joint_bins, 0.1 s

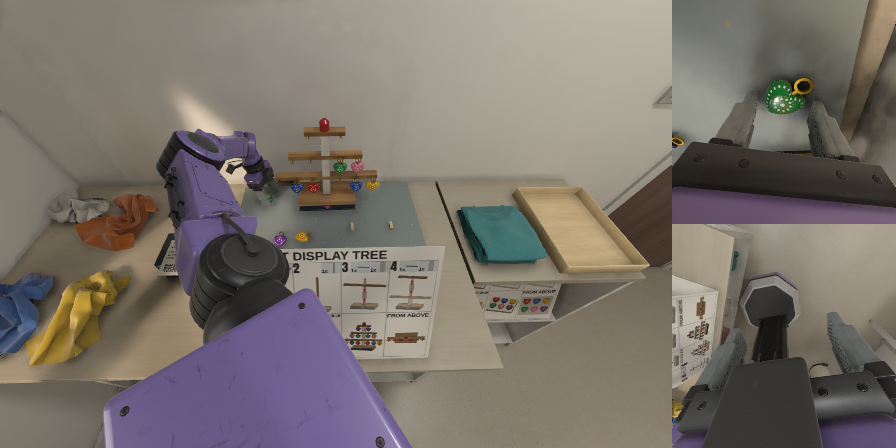R joints 170 35 35 119 -8 -91 72, 385 -177 391, 0 0 -100, 0 -100 0, 94. L joints 60 93 72 49 121 71 50, 253 758 29, 14 -15 -98, 74 67 0, 57. Torso joints 800. Base. Head 57 52. Camera 91 64 710, 34 52 -78, 84 -54 0

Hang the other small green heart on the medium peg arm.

128 128 128 128 128 128 128 255 128 128 128 128 128 128 128 156 128 128 128 128 128 128
